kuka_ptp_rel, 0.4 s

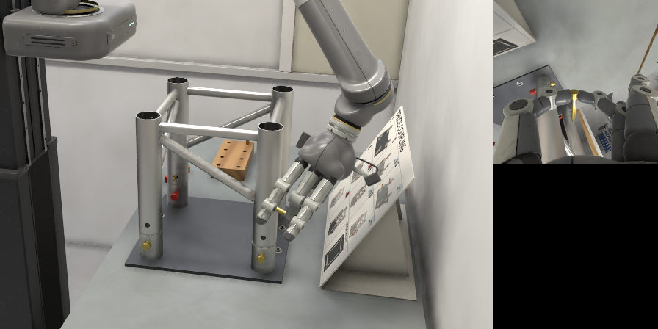R joints -5 74 -37 73 0 70 66, 582 -249 174, -38 -24 -89, -28 -89 36, 7, tips 0 -18 158, 30 105 172, 0 12 161, -30 95 176. Torso joints 980. Base. Camera 629 -1359 775, -12 91 -41, 99 15 4

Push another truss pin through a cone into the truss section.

PTP_REL {A1 2.70, A2 3.85, A3 -2.49, A4 -3.92, A5 2.59, A6 6.53, A7 9.39}
GRIP(0.0)
